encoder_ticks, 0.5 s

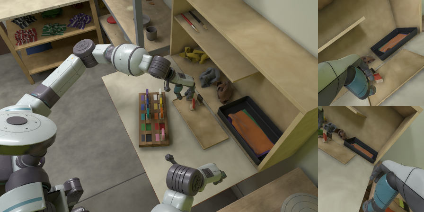R joints 145 72 -84 114 -101 81 -137, 714 -361 149, 0 0 -100, 100 0 0, 74, tips 21 10 153, 30 105 154, 5 106 155. L joints 136 37 -82 95 67 -77 52, 875 79 116, 4 -1 -100, -99 13 -5, 18, tips 21 -39 153, 30 -77 155, 5 -77 155. Torso joints 256. Base. Camera 418 -595 1088, 26 55 -80, 90 -43 0
3701,2862,1087,3347,901,2969,493,74,21,10,153,30,105,154,5,106,155,3598,2465,1114,3125,2815,1167,2640,18,21,-39,153,30,-77,155,5,-77,155,256,0,0,2048

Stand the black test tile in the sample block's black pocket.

3703,2861,1089,3346,903,2971,492,74,21,10,153,30,105,154,5,106,155,3601,2382,1095,2966,2783,1173,2651,18,21,-39,153,30,-77,155,5,-77,155,254,0,0,2048
